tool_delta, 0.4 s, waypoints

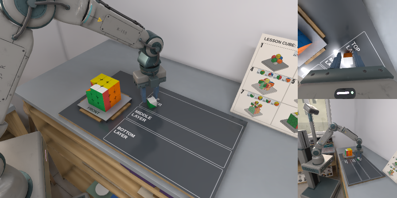R 6 529 630, 1 100 0, 91 -1 41, 39. Camera 1351, 0 65 76, 100 -1 0

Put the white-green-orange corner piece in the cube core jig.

R500500500500500500461
